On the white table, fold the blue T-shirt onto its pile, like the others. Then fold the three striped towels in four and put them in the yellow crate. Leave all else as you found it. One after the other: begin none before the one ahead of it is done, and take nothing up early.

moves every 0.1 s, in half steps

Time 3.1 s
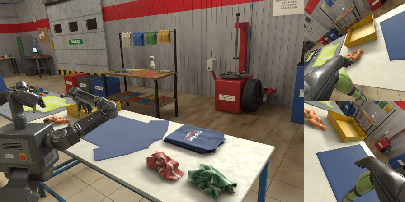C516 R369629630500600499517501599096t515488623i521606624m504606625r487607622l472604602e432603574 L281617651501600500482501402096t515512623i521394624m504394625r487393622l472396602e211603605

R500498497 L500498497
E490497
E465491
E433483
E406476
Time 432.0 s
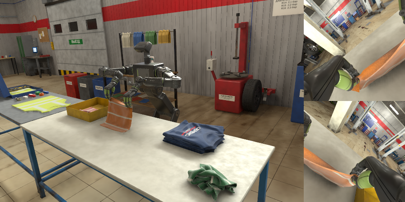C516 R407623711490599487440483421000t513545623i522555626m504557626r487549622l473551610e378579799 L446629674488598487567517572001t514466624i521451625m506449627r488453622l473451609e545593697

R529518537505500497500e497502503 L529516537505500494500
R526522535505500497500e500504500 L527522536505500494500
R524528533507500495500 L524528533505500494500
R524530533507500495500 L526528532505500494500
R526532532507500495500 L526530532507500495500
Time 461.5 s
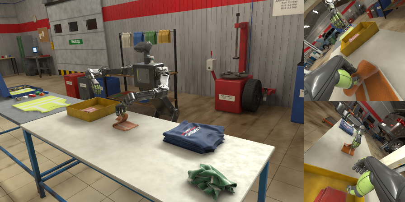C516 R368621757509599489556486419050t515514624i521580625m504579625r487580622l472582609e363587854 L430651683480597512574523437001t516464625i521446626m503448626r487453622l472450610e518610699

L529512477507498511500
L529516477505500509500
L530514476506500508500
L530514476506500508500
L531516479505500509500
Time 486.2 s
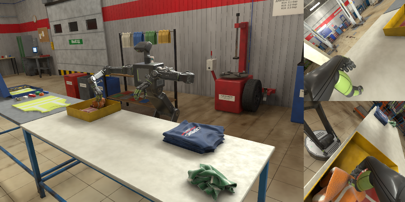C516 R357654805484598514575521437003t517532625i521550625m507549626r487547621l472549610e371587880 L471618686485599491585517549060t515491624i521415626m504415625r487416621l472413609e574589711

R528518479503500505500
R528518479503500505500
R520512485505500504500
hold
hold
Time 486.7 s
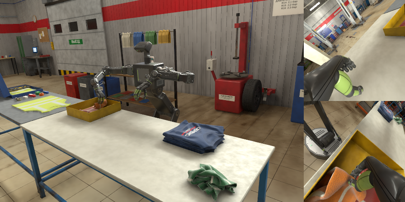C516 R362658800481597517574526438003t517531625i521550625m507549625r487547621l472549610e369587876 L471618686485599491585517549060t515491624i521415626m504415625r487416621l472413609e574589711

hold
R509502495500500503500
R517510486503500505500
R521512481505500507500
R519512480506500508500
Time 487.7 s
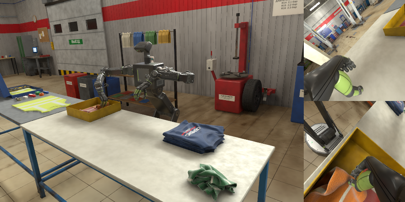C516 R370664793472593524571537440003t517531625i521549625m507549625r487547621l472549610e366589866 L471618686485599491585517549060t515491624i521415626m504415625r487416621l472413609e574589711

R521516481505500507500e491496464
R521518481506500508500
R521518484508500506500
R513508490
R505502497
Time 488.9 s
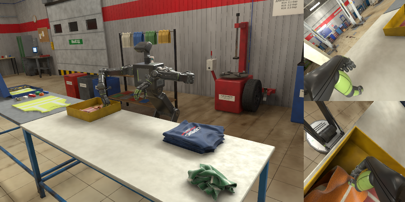C516 R375668788467590529569544442003t517531625i521549625m507549625r487547621l472549610e364589857 L471618686485599491585517549060t515491624i521415626m504415625r487416621l472413609e574589711

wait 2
R502496501t503537483i498484492m498491495r500504501l499503500
R503496500498500499500t500517494i500503500m497506500r499511502l497513502
R503494500t498491499i500525501m498522501r499529501l498526501
R503494503498500499500t498479499i500529500m498531501r499527500l500527500
R503494503t499474500i499523498m499525499r501517499
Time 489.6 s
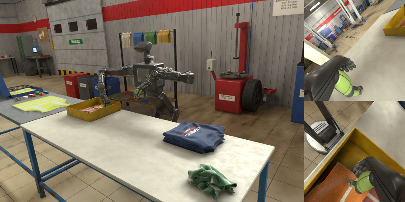C516 R375668788468591528569542441031t515524624i522570626m505570626r486572623l470573611e364589857 L471618686485599491585517549060t515491624i521415626m504415625r487416621l472413609e574589711

R503494500498500499500t500486500i499513499m499513499r502510499l501510498
R503494500497500497500t500497500i499504500m500503499l502506499
R502494501i500501500
R503494503498500499500
R502492501497500497500
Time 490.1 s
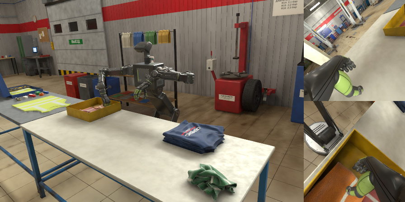C516 R376667788469591526570540441056t515511624i521582625m504582625r488582622l472585610e364589858 L471618686485599491585517549060t515491624i521415626m504415625r487416621l472413609e574589711

R502492501497500497500
R500492503497500497500
R500492503497500497500
R500492503497500497500
R500492503498500496500
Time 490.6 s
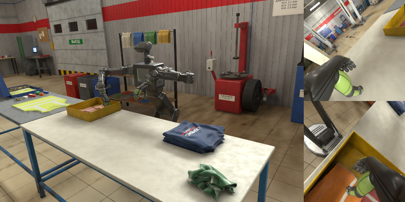C516 R376665788472593524571537440055t515512624i521582625m504582625r488582622l472585610e364589860 L471618686485599491585517549060t515491624i521415626m504415625r487416621l472413609e574589711

R502492501
R502492501498500499500
R502488501497500497500
R496466502492504494500
R492444504491508492500
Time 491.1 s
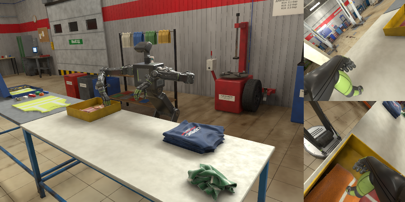C516 R376661788476595521571532438055t515512624i521582625m504582625r488582622l473585610e365588863 L471618686485599492585517549060t515491624i521415626m504415625r487416621l472413609e574589711

R491436505491508490500
R492436504491508490500
R492434501491510490500
R492434501491510490500
R490436502491508492500
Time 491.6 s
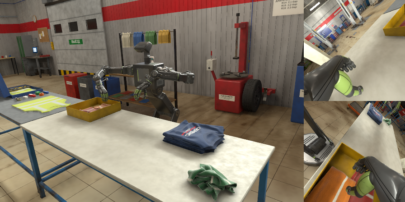C516 R373643788486598514568519429055t515512624i521582625m504582625r488582622l473585610e367585871 L471618686485599491585517549060t515491624i521415626m504415625r487416621l472413609e574589711

R490436502491508492500
R492434504491510490500
R492440504491508490500e507486514
R495462503
R499486502498502499500
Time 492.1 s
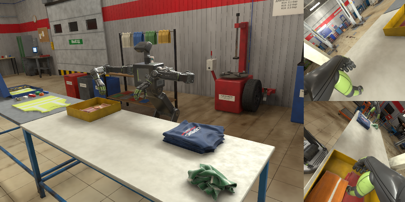C516 R371628788494600507564509424055t515512624i521582625m504582625r488582622l473585610e369582875 L471618686485598491585517549060t515491624i521415626m504415625r487416621l472413609e574589711

hold
hold
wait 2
R504498501
hold
hold
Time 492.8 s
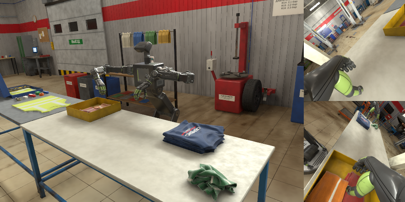C516 R371628788495600507564509423055t515512624i521582625m504582625r488582622l473585610e369582875 L471618686485599491585517549060t515491624i521415626m504415625r487416621l472413609e574589711

hold
E507499
E529495
E560488
E594481
E620476
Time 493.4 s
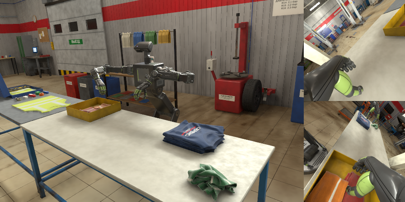C516 R371628788495600507564509423055t515512624i521582625m504582625r488582622l473585610e369582875 L471618686485599491585517549060t515491624i521415626m504415625r487416621l472413609e574589711

E636473
E638472
E628474
E605479
E572486
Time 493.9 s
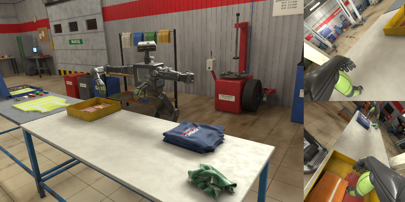C516 R371628788495600507564509423055t515512624i521582625m504582625r488582622l473585610e369582875 L471618686485599491585517549060t515491624i521415626m504415625r487416621l472413609e574589711

hold
hold
hold
hold
hold
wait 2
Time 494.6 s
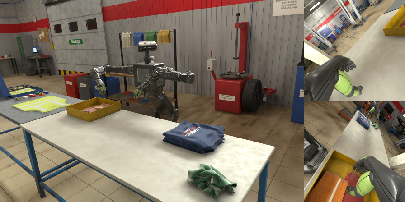C516 R371628788495600507564509423055t515512624i521582625m504582625r488582622l473585610e369582875 L471618686485599491585517549060t515491624i521415626m504415625r487416621l472413609e574589711

R501494472496514499500t500505500i500495500m500495500r500496500l500496500 L483496495498498502500t500494500i500504500m500505500r500505500l501505500
R500488443492526499500 L463496490
R499488433490530498500i500498500m500499500l500496500 L454496486500496502500t500495500i500504500m500505500r500505500l500505500
R499488433490530500500t501515498i500493499m500497499 L454496484500496502500t500497500i501505500m500504500r500503500l500504500
R499486435490530500500t500505500i500497500m500498500 L456496486498496502500t500493499i500504499m500502499e453508476
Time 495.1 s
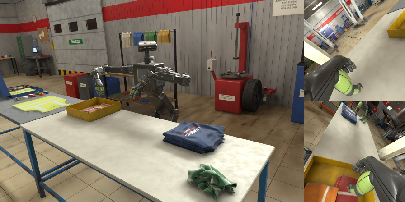C516 R371626772496600501544502410038t516523624i521575625m504577625r488578622l473580610e366581868 L460618683484598490584519551047t515484624i521422626m504422625r487422621l473420609e565592705

R501484435490532500500t501512498i500493500m500495500 L457496489498496502500t500499500i500503500m500502500l500501500e455506478
R501486435490532500500t499493501i500503501m500501501 L457496489497496504500t500491499i500505499m500503499e455506480
R501488435490530500500 L458496487t500502500i501500500m500500501e454510482
R501486435488530500500i500504500m500502500 L458494487498498502500i500499500m500499500e456504482
R501484435488530500500e495484459 L458496487498496502500t500505501e456502484
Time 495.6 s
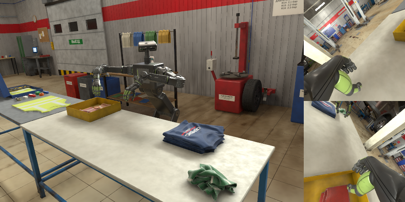C516 R371623753496600492516493401044t515518625i521576626m504577625r488578622l473579610e364579857 L448617679483598488582521554044t515482624i521424625m504423625r487422621l473421609e552593699

R503488436490530498500 L457496489497496504500e451508488
R501482433490532500500 L455494488497496504500e455506488
R501488433490532500500 L456498486498496502500e451508490
R501488435488532498500 L456496486498496502500e455506490
R501484435488530498500 L456492486497496504500
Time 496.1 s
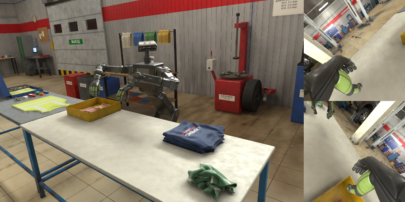C516 R371620734494599485486484402044t515517625i521577625m504577625r488578622l473579610e364575843 L435617674481597487579523557045t515483625i521424625m504423625r487422621l473421609e540595696

R501486435490530500500 L457496489
R503484434490532500500 L457494489498496502500
R503486436490532500500 L458496487498496502500
R501486435490530500500 L456496486497496504500
R500488439490528500500 L459496489497496504500
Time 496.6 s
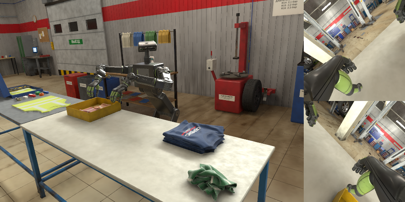C516 R371616715489597478459476412044t515517625i521577625m504577625r488578622l473579610e366574824 L423616670480597485577525559045t515483625i521424625m504423625r487422621l473421609e527595695

R502492464494518499500 L476496496
hold
hold
R501496504498500502500 L501496504
R500498502
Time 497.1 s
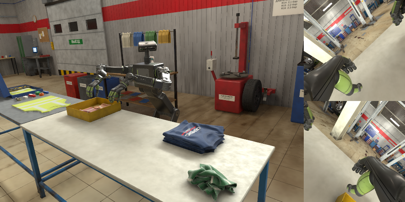C516 R372616711488596477454474415044t515517625i521577625m504577625r488578622l473579610e368574819 L421616670480597484576526559045t515483625i521424625m504423625r487422621l473421609e524595695

R500500502 L500498500
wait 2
L502496502
hold
L502496500
L502498500
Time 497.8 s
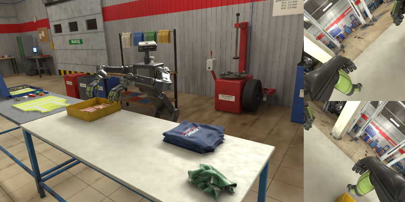C516 R371616711488596477454474415044t515517625i521577625m504577625r488578622l473579610e368574819 L421616669480597484576526559045t515483625i521424625m504423625r487422621l473421609e524595695

hold
hold
B500501500
B500504500
B500508500
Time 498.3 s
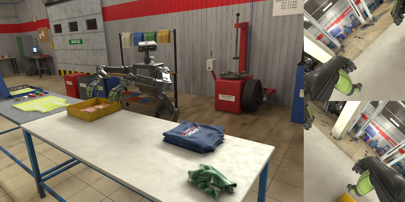C516 R372616711488596477454474415044t515517625i521577625m504577625r488578622l473579610e368574819 L422616669480597484576526559045t515483625i521424625m504423625r487422621l473421609e525595695

B500513500
B501518500
B501522500
B501526500
B501529500
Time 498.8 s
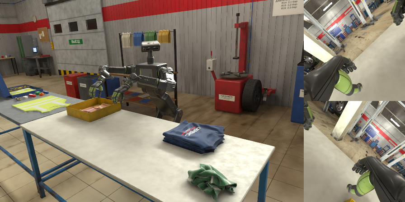C516 R381616703488596477454474415044t515517625i521577625m504577625r488578622l473579610e376574812 L430616661480597484576526559045t515483625i521424625m504423625r487422621l473421609e532595688

B501533500
B501538500
B501541500
B502545500
B502547500
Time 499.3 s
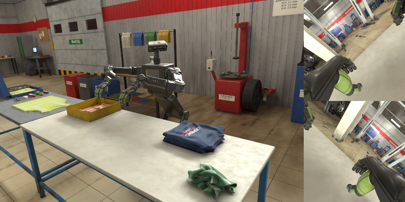C516 R397616688488596477454474415044t515517625i521577625m504577625r488578622l473579610e392574798 L447616646480597484576526559045t515483625i521424625m504423625r487422621l473421609e548595674

B502551499
B501554499
B501556500
B502559500
B502560500
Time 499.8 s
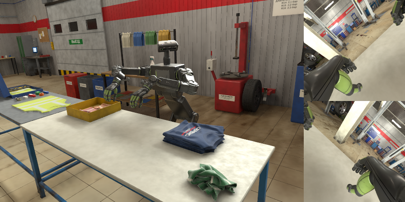C516 R420616668488596477454474415044t515517625i521577625m504577625r488578622l473579610e414574778 L469616626480597484576526559045t515483625i521424625m504423625r487422621l473421609e570595653

B502562500
B502564500
B502566499
B502567499
B502567500
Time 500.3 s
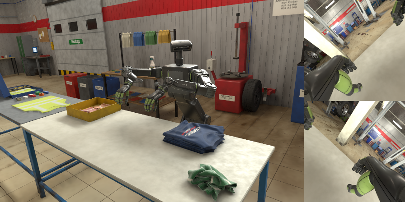C516 R447616644488596477454474415044t515517625i521577625m504577625r488578622l473579610e441574754 L496616601480597484576526559045t515483625i521424625m504423625r487422621l473421609e596595629

B502567500
B502568500
B503568500
B503568500
B502567500
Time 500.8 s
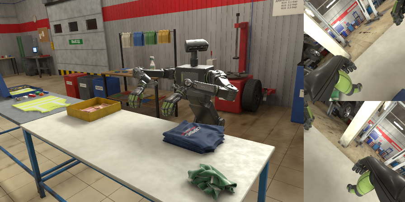C516 R474616618488597477454474415044t515517625i521577625m504577625r488578622l473579610e468574729 L524616576480597484576526559045t515483625i521424625m504423625r487422621l473421609e624595604

B502565499
B502565499
B502563500
B502562500
B502559500
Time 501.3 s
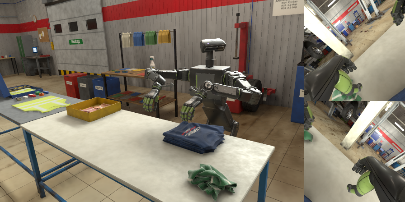C516 R500616595488596477454474415044t515517625i521577625m504577625r488578622l473579610e494574705 L549616553479597484577526559045t515483625i521424625m504423625r487422621l473421609e650595580

B502557500
B501554500
B501552499
B502549499
B502546500
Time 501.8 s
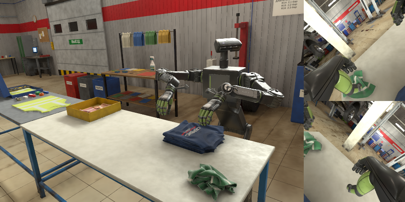C516 R521616576487596477454474415044t515517625i521577625m504577625r488578622l473579610e516574686 L571616533479597484577526559045t515483625i521424625m504423625r487422621l473421609e672595560

B501542500
B501538500
B501535500
B501531500
B501527500
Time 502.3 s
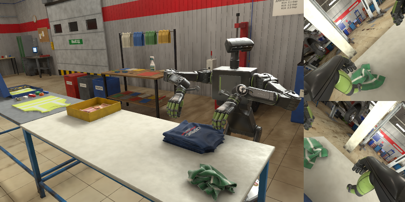C516 R536616563487596477454474415044t515517625i521577625m504577625r488578622l473579610e531574672 L585616520479597484577526559045t515483625i521424625m504423625r487422621l473421609e687595546

B501523500
B501519500
B500514500
B500510500
B500506500
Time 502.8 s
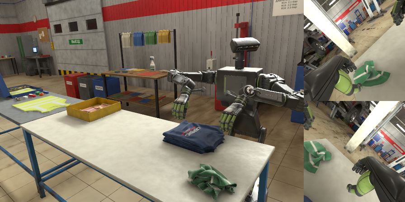C516 R542616557487597477454474415044t515517625i521577625m504577625r488578622l473579610e538574665 L591616514479597484577526559045t515483625i521424625m504423625r487422621l473421609e694595540

hold
hold
E499500
E486501
E460503
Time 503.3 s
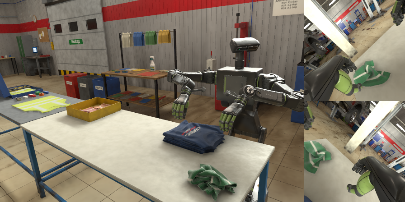C516 R542616557488596477454474415044t515517625i521577625m504577625r488578622l473579610e539574665 L591616514480597484577526559045t515483625i521424625m504423625r487422621l473421609e694595539

E426506
E397509
E378511
E375511
E389509
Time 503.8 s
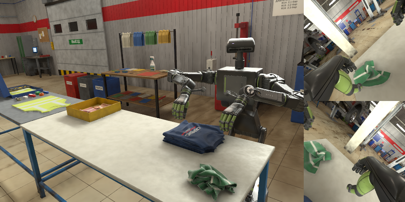C516 R542616557488596477454474415044t515517625i521577625m504577625r488578622l473579610e539574665 L591616514480597484577526559045t515483625i521424625m504423625r487422621l473421609e694595539

E419507
hold
hold
hold
hold
hold
